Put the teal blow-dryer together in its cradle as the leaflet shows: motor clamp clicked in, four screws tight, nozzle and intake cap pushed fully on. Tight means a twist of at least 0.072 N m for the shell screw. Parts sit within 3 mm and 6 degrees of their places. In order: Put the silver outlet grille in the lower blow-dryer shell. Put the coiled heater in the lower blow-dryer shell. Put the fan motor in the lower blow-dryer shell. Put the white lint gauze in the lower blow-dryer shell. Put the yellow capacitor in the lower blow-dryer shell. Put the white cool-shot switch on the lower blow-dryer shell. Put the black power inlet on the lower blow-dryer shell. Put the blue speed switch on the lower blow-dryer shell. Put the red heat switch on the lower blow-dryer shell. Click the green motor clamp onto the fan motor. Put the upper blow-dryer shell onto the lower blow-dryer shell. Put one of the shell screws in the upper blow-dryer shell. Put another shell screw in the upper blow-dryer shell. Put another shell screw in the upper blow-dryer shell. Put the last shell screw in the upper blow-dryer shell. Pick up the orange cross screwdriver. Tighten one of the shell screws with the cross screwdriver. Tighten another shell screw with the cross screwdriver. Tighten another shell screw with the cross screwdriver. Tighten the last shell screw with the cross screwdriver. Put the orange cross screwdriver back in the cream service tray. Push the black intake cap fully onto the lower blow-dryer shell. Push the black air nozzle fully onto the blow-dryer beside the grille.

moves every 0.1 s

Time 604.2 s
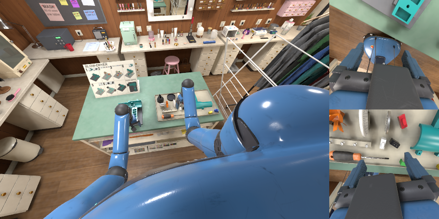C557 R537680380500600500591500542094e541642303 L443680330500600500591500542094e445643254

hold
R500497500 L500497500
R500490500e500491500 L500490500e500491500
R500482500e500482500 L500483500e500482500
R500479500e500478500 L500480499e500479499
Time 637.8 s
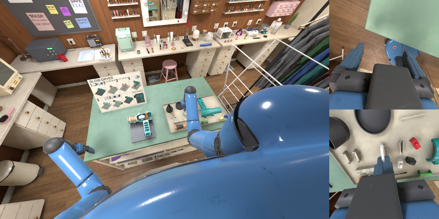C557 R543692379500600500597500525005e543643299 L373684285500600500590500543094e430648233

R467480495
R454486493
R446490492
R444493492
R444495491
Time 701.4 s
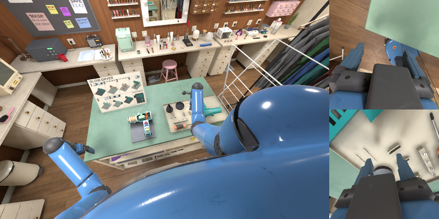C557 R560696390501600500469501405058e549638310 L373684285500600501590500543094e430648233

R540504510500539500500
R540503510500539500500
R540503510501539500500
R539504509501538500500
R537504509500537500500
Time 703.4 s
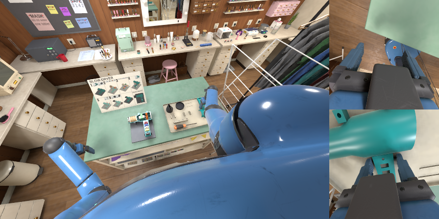C557 R591710397500600500402500479058e566622327 L373684285500600500590500543094e430648233

R500500500500500500460
R500499500500499500460
R500499500500500500460
hold
R500500500500500500460
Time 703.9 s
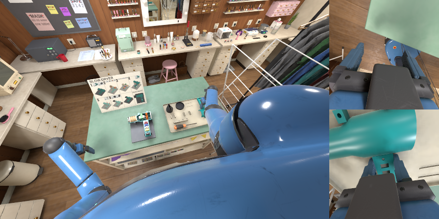C557 R591710397500600500402500479043e566622327 L373684285500600500590500543094e430648233

R500500500500500500490
R500500500500500500490
R500500500500500500490
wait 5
R498486499500498500500
R493472498500495500500
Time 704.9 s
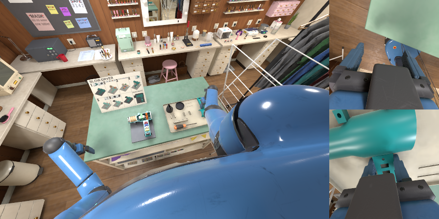C557 R591707397500600500403500477043e565624325 L373684285500600500590500543094e430648233

R477473492500484500500
R461479485499473500500
R449486480499465500500
R443490479500461500500
R441493479499459500500
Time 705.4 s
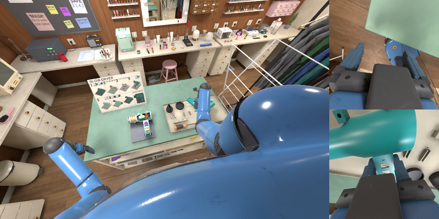C557 R569697390501600501427501432043e553637311 L373684285500600500590500543094e430648233

R442493479499459501500
R442493479499459501500
R442493479500458500500
R441493479500459500500
R441493478499459500500
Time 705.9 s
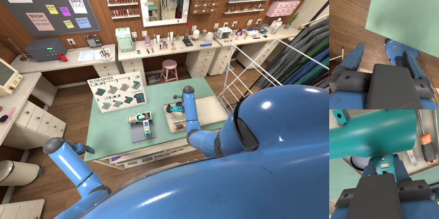C557 R537693378501600501497501400043e542644298 L373684285500600500590500543094e430648233

R441493478499459501500
R441493479499459501500
R442493479500458500500
R442493480500458500500
R441493479499459501500
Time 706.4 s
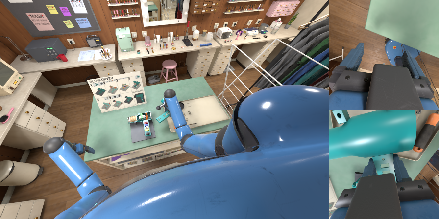C557 R505689366501600501569500428043e533645293 L373684285500600500590500543094e430648233

R441493479499459501500
R441493479500459501500
R442493479500460501500
R444495480500461500500
R449499482500464500500
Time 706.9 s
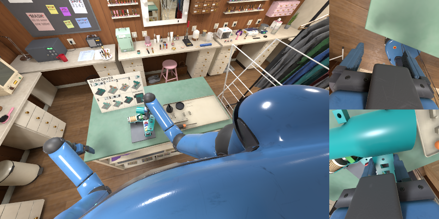C557 R473685355500600500600500497043e522643293 L373684285500600500590500543094e430648233

R463509487500474501500
R478516492500485501500
R490511496500493501500
hold
R501500500
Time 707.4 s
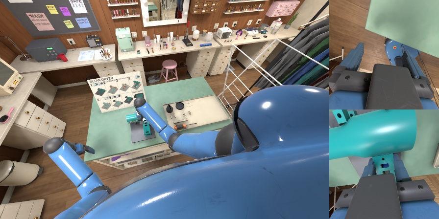C557 R462690350500600500597500525043e517641293 L373684285500600500590500543094e430648233

R501500500500500500500
R500500500
R500502500
R500504500
R500505500
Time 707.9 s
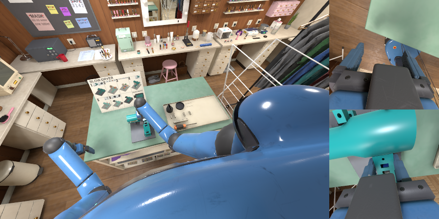C557 R462691351500600500597500525043e517641293 L373684285500600500590500543094e431648233

R500505500
R501505500501500500500
R501505500
R500505500
R500505500
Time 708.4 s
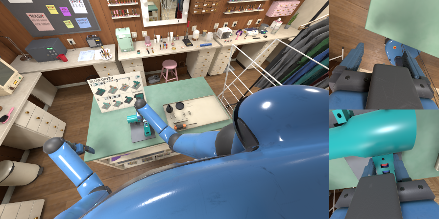C557 R462695351500600501597500525043e517642293 L373684285500600500590500543094e430648233

R500505500
R500504500
hold
hold
R500500500500500500510
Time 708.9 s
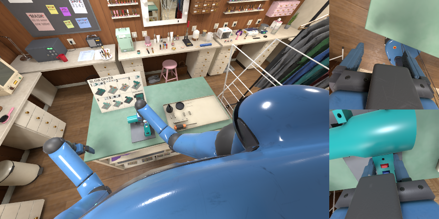C557 R462696351500600500597500525043e517642293 L373684285500600500590500543094e430648233

R500500500500500500508
hold
hold
hold
hold
R500499500
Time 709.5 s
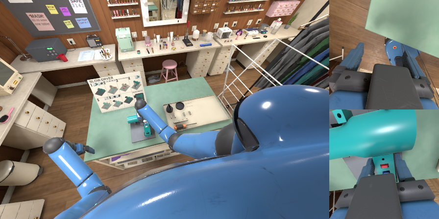C557 R462696351500600500597500525051e517642293 L373684285500600500590500543094e430648233

R501488500
R504475501500500500469
R520478503
R539490505
R553501506
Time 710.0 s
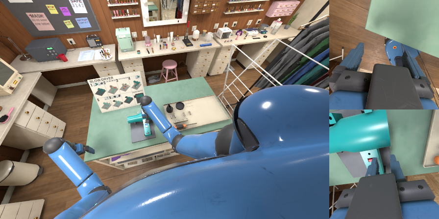C557 R477689353500600500597500525020e525645290 L373684285500600501590500543094e431648233

R559507507
R561510507
R561511507
R560511507
R559511508
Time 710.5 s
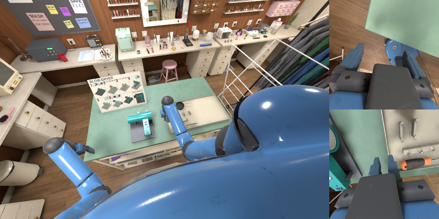C557 R507694357499600500597501525020e536648284 L373684285500600501590500543094e430648233

R551509507
R541507505
R524505503
R508502501
R501500500
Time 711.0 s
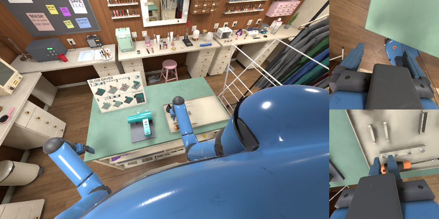C557 R522697359500600500597500525020e540649281 L373684285500600500590500543094e430648233

hold
hold
R500506500
R500513500
R499516500
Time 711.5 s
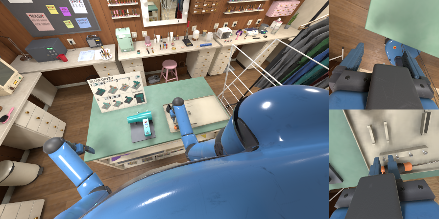C557 R522700359500600500597500525020e540649281 L373684285500600500590500543094e430648233

R499516500
R500510500
R500503500
hold
R500500500500500500480
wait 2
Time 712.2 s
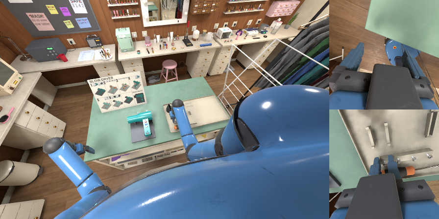C557 R522704359500600500597500525020e540649281 L373684285500600500590500543094e430648233

hold
hold
hold
hold
hold
R500485500
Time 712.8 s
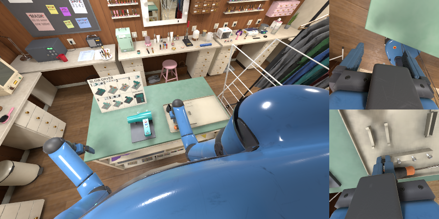C557 R522702359500600500597500525008e540649281 L373684285500600500590500543094e430648233

R497472501
R483470505
R467474511
R455479515
R448483518
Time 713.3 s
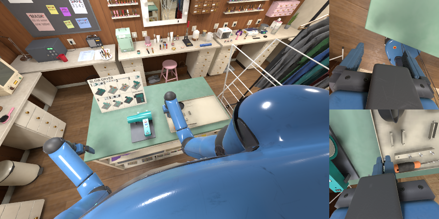C557 R506689364501600500597499525008e535647289 L373684285500600500590500543094e430648233

R445484519
R445484519
R446484518
R446485518
R448489517
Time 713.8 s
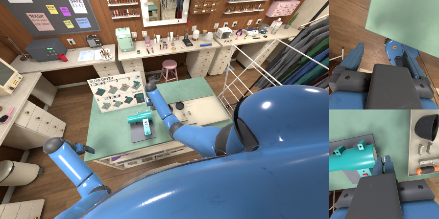C557 R475681374501600500597499525008e519636306 L373684285500600500590500543094e430648233

R452495516
R465506512
R479515507
R491512503
hold
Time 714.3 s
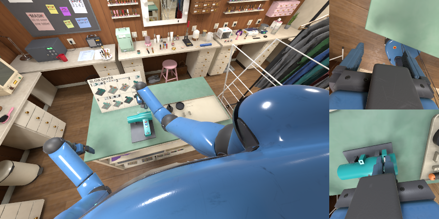C557 R461685379500600500597500525008e508627314 L373684285500600500590500543094e431648233

hold
hold
hold
hold
R500502500
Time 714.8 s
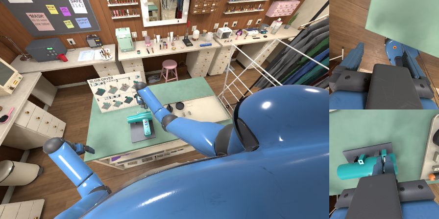C557 R461685379500600500597500525008e508627314 L373684285500600500590500543094e430648233

R500503500500500499500
R500504500
R500505500500500499500
R500506500
R500505500
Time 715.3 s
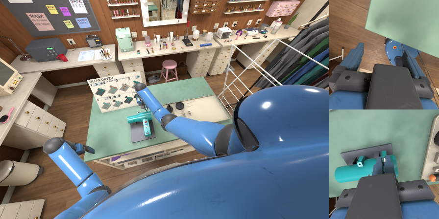C557 R461688379502600500597498525008e508627315 L373684285500600500590500543094e430648233

R500505500
R500505499
R500505499
R501505499
R501505500
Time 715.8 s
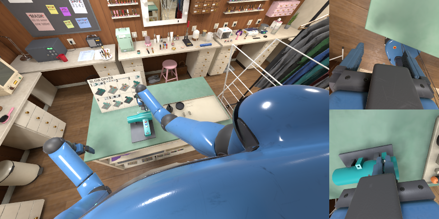C557 R461691379502600500597498525008e508627314 L373684285500600500590500543094e430648233

R500505500
R500505500
hold
hold
hold
R500500500500500500510
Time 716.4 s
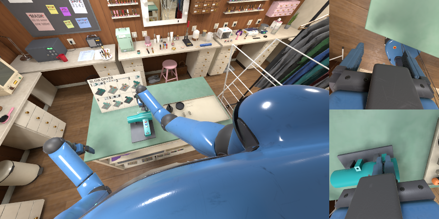C557 R461692379502600500597498525008e508627314 L373684285500600500590500543094e430648233

R500500500500500500508
hold
hold
R502492500
R504480499
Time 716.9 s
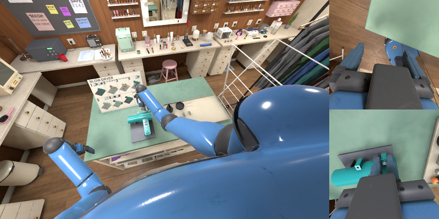C557 R462690379502600500597498525016e508627314 L373684285500600500590500543094e430648233

R516478495500500500504
R534488489
R548499486
R555506485
R558510484
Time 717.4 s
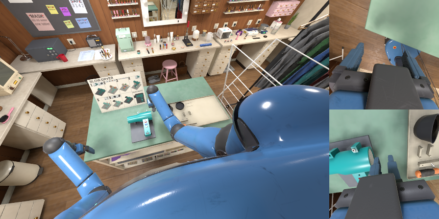C557 R484687373501600500597499525020e520638305 L373684285500600500590500543094e430648233

R558512483500500500500
R557512483
R557511483499500500500
R557511484
R557511484500500500500
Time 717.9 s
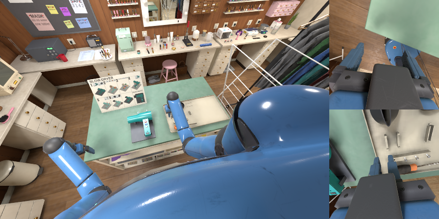C557 R516693364500600500597500525020e536647289 L373684285500600501590500543094e430648233

R550510486
R539509489
R525507493
R510503497
R502500499
